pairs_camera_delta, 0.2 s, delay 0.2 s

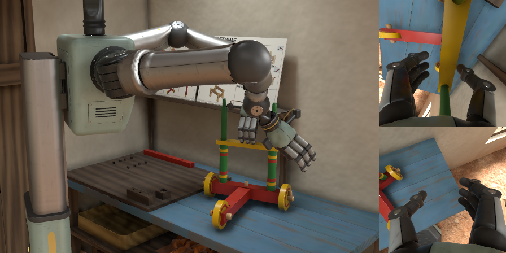R 329 99 1457, 60 70 40, 44 13 -89, 65, tips 0 -42 145, 23 41 147, 0 41 147, -23 41 147. L 233 42 1830, 0 97 22, 43 -20 88, 56, tips 0 38 144, 23 -36 147, 0 -36 146, -23 -36 147. Base. Camera 731, 0 -97 -23

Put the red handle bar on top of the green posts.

R: position x=+0 y=+0 z=+0 grip=+1 thumb thumb_x=+0 thumb_y=-1 thumb_z=+0 index index_x=+0 index_y=+0 index_z=+0 middle middle_x=+0 middle_y=+0 middle_z=+0 ring ring_x=+0 ring_y=+0 ring_z=+0 | L: position x=-36 y=+0 z=-54 rotation rx=+0.0 ry=+0.0 rz=+0.1 grip=+1 thumb thumb_x=+0 thumb_y=+0 thumb_z=+0 index index_x=+0 index_y=+0 index_z=+0 middle middle_x=+0 middle_y=+0 middle_z=+0 ring ring_x=+0 ring_y=+0 ring_z=+0 | base forward=+0 left=+0 turn_left=+0.0
